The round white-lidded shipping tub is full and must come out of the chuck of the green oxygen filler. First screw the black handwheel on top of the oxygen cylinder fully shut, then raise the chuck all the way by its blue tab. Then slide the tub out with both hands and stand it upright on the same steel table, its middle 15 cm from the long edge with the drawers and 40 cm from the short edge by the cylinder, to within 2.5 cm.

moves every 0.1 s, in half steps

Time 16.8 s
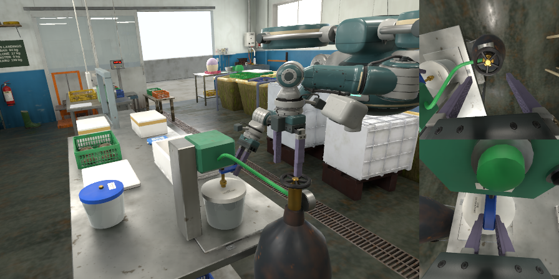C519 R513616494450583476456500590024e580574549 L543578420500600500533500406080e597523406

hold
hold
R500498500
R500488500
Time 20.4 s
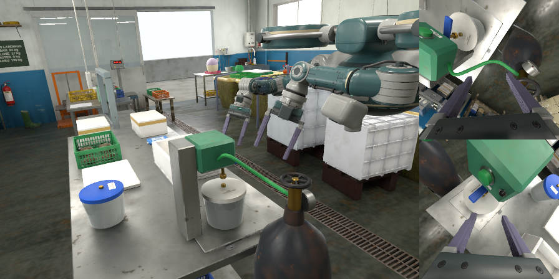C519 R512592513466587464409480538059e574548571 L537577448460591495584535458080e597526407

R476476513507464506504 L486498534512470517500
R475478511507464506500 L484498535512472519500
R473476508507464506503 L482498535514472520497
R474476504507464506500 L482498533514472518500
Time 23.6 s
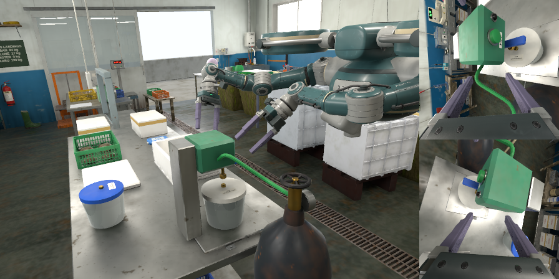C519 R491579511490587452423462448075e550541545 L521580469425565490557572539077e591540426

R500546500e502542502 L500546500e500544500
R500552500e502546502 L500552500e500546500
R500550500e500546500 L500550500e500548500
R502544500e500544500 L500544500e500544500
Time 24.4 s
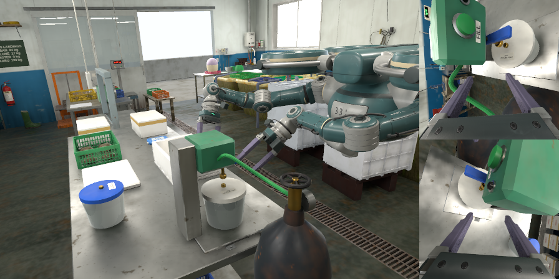C519 R491597511490587452423462448075e550559545 L521599469425565490557572539077e591559426

R500536500e500536500 L500538498e500536500
R500534500e498534500 L500534498e500534500
R500534500e500534500 L500534500e500534500
R500534500e498534500 L500532500e500534500
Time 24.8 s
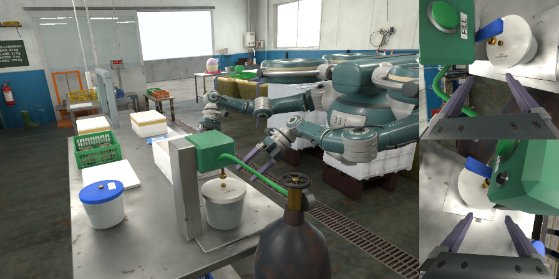C519 R491605511490587452423462448075e550567545 L521607469425565490557572539077e591566426

R500536500e500536500 L500536500e500536500
R500536500e500536500 L500538500e500536500
R500534500e500534500 L500534500e500534500
R500530500e498532500 L500530500e500532500
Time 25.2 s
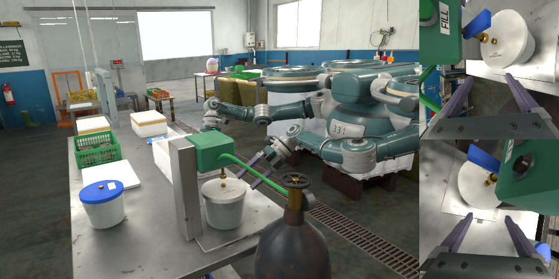C519 R491613511490587452423462448075e550574545 L521614469425565490557572539077e591574426

R500534500e498534500 L500534500e500534500
R500536500e500536500 L500536500e500536500
R500536500e500536500 L500536500e500536500
R500536500e500536500 L500534500e500536500
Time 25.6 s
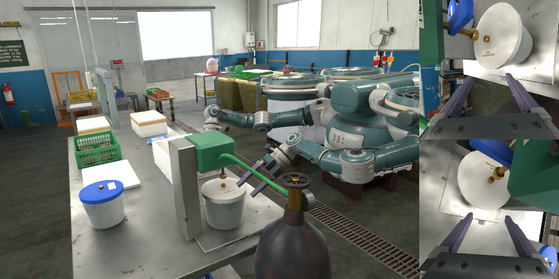C519 R491620511490587452423462448075e550582545 L521622469425565490557572539077e591582426

R500534500e500534500 L500534500e500534500
R500532500e500532500 L500534500e500534500
R500532500e500532500 L500532500e500532500
R500534500e500534500 L500532500e500532500
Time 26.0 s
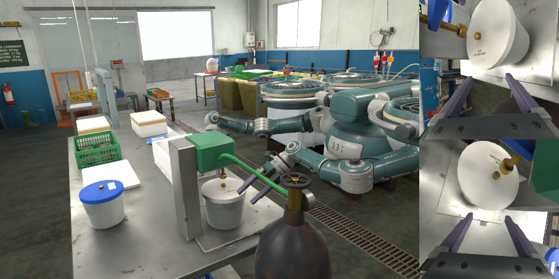C519 R491627511490587452423462448075e550589545 L521629469425565490557572539077e591589426

R500534500e500534500 L500534500e500532500
R500532500e498532500 L500534500e500534500
R500534500e500534500 L500534500e500534500
R500534500e500534500 L500532500e500534500
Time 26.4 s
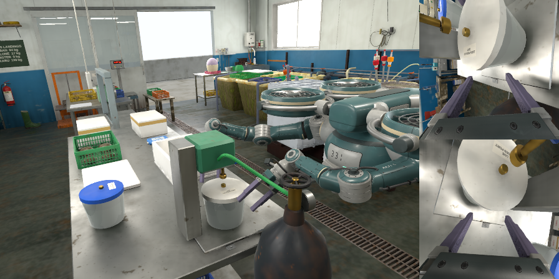C519 R491635511490587452423462448075e550596545 L521636469425565490557572539077e591596426

R500532500e500532500 L500532500e500532500
R500528500e498530500 L500528500e498530500
R500520500e498526500 L500520500e498526500
R500510500e498516500 L500510500e498516500
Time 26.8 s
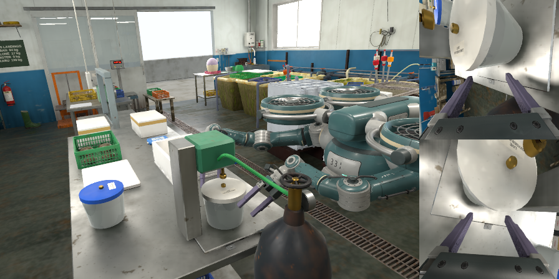C519 R491640511490587452423462448075e550603545 L521641469425565490557572539077e591603426

hold
hold
hold
hold
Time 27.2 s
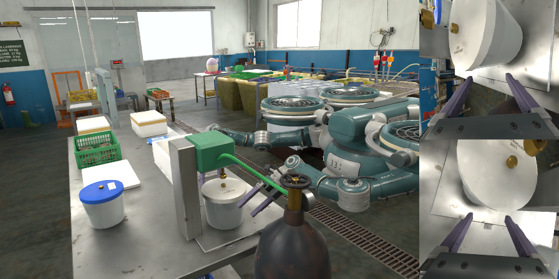C519 R491640511490587452423462448075e550603545 L521641469425565490557572539077e591603425

R500502500
R499508496 L494508501
R499520487 L482516500
R500530482 L473522500
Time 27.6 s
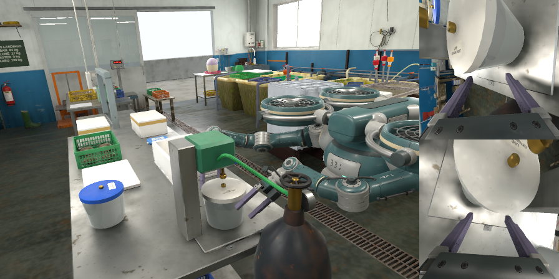C519 R491643509490587452423462448075e550604544 L518644469425565490557572539077e591604426

R503532478 L472524504
R503524478 L475518509
R507512479 L482508514
R510502484 L488502516
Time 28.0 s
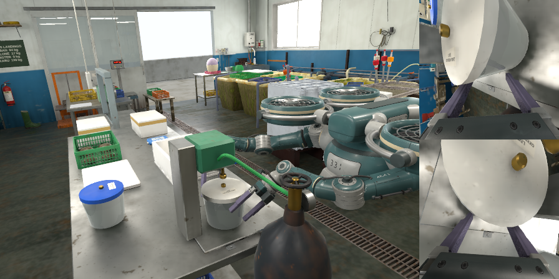C519 R492647505490587452423462448075e551608544 L514647471425565490557572539077e591605431

R509502488 L491502512
R506502491 L491502510e497490514
R509502490 L491502512e497486514
R510500492 L494500517500506498500e497490512
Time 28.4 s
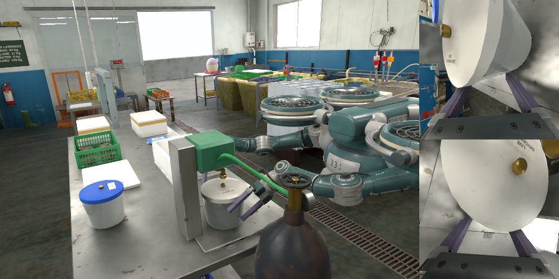C519 R492647504488587453422462450075e552609545 L512647471424565489556572541077e590603433

R513498499500498500500 L499498524502510498500e499494506
R500500500500500500500 L500500500500500500500
hold
hold
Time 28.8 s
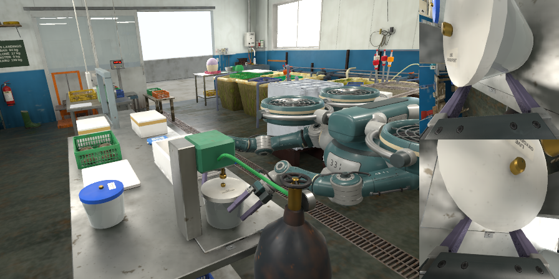C519 R492647505488587453422463450075e552609545 L512647472424564489555572541077e590603433

hold
hold
R501500494498496500500 L501500504502508500500
R502498490498494500500 L500500510504512501500
